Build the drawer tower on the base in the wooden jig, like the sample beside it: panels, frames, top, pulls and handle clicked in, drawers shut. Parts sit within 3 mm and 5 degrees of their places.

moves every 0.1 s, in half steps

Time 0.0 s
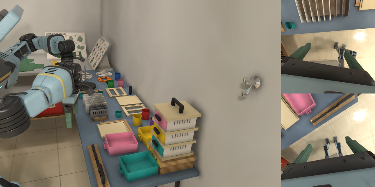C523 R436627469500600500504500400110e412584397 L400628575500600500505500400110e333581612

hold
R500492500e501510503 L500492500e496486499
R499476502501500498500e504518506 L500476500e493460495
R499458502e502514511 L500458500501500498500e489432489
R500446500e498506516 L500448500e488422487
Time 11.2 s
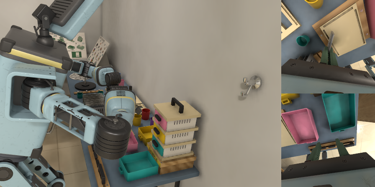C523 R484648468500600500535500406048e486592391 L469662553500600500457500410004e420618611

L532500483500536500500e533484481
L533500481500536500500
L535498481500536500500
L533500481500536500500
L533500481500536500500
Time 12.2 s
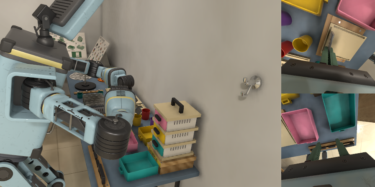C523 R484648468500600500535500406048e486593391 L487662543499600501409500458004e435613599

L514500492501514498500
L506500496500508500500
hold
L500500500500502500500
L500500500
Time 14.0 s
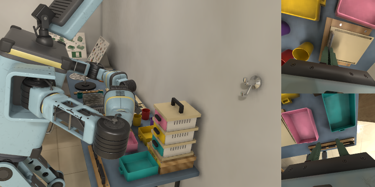C523 R484648468500600500535500406048e486593391 L490668542500600501406501465004e436615596

hold
hold
L501510498500500500516
L501502498
L501500498
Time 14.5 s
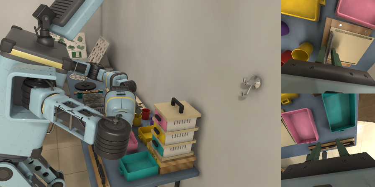C523 R485648468499600500535500406048e486593391 L490669542500600501406500465020e436615596

L500494500
hold
hold
hold
L500482500
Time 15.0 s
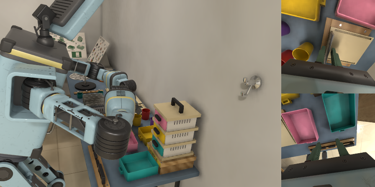C523 R484648468500600500535500406048e486593391 L490668542500600501406500465020e436615596

L499464502500498500500
L496454505500496500500
L488454508499496502500
L487468512500490500500e495482518
L486488514500482500500
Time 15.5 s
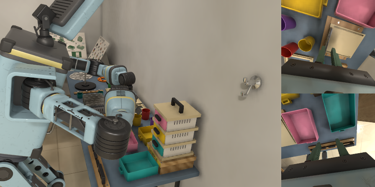C523 R484648468500600500535500406048e486593391 L488657544500600501409501459020e436610599

L478498519500472500500
L468500528500466500500
L460504536500464500500
L458504537500464500500
L458502537500464500500
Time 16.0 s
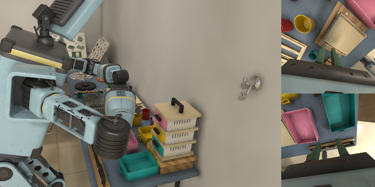C523 R484648468500600500535500406048e486593391 L478658552500600501426501432020e428612608

L458502537499462502500
L458502537499462502500
L458504535500462500500
L458504537500464500500
L458502537500464500500e453496533
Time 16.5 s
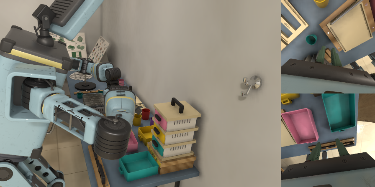C523 R484648468500600500535500406048e486593391 L466658563500600500455500411020e416615617

L458502537500462500500
L458502535500462500500
L458502535499464502500
L458502537499464502500
L458504537502462501500
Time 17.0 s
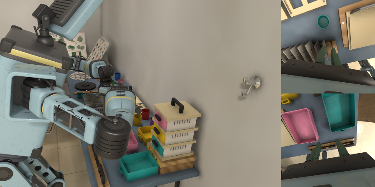C523 R484648468500600500535500406048e486592391 L455659573500600500489500401020e402614625

L458502537502462501500
L458502537500464500500
L458502537500464500500
L458502535500464500500
L462502532500466500500
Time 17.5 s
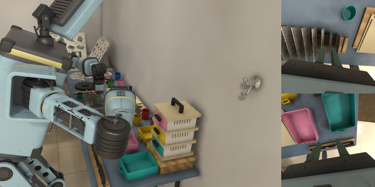C523 R484648468500600500535500406048e486592391 L444660583500600500524500403020e386611631

L473502526500474500500
L483500515500484500500
L491500507500492500500
L496500505
hold
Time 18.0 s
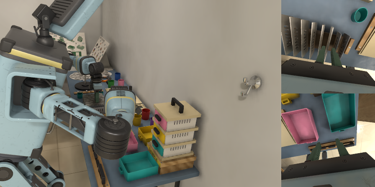C523 R484648468500600500535500406048e486592391 L440660586500600500534500406020e379608633

hold
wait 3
L500520500
L500538500
L499546497499498502500e501512496
L500540500
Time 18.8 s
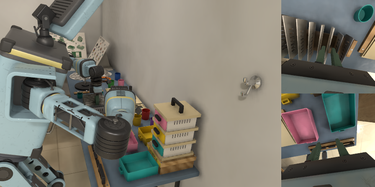C523 R484648468500600500535500406048e486593391 L440666586500600500535500406020e379610632

L500526500
L500512500
hold
hold
L500498500502500501480
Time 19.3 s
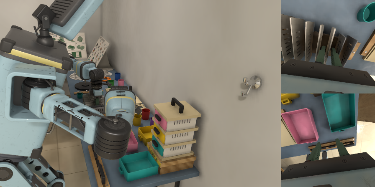C523 R484648468500600500535500406048e486593391 L440670586500600500535500406020e379612632

hold
L500500500
hold
hold
hold
L500486500
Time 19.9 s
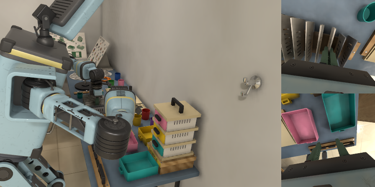C523 R484648468500600500535500406048e486593391 L440670586499600501535501406004e379612632

L500468500
L504440495
L506418490
L513418473
L522432455
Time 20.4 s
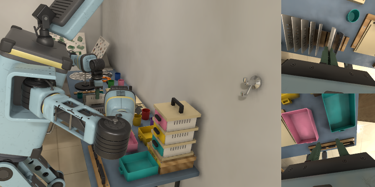C523 R484648468500600500535500406048e486593391 L442652581500600501535501406004e384608633

L533458436
L541482422e595504470
L544506414498500499500e595500464
L545518410e593500459
L544526410e590504451
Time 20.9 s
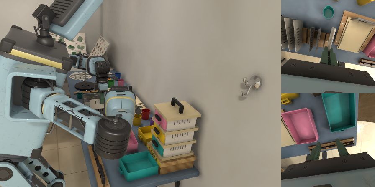C523 R484648468500600499535500406048e486593391 L453651559499600501535501406004e409609624

L543524412e583510442
L543526412
L543528412
L543528412
L544526414
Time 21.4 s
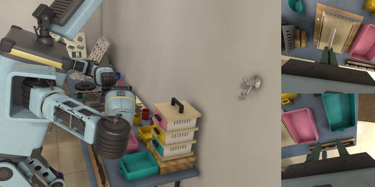C523 R484648468500600499535500406048e486592391 L465658535499600501535501406004e429614605

L541524415
L537522420
L529516442e531502448
L517510466
L508506484
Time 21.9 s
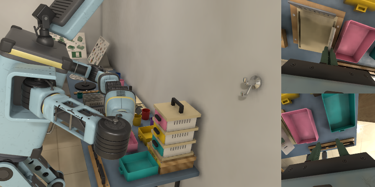C523 R484648468500600500535500406048e486592391 L473662520500600501535501406004e439617588

L503502493
hold
hold
hold
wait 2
L510506506
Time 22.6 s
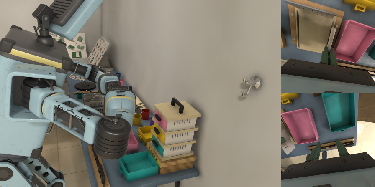C523 R484648468500600500535500406048e486592391 L473663519500600501535501406004e440617588

L520512510
L520516510499500502500
L514520508
L507524503
L502524501
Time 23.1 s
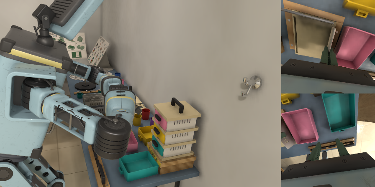C523 R484648468500600500535500406048e486592391 L477668521499600500535501406004e439618587

L500520500
L500518500
L500518500500500500500
hold
hold
hold
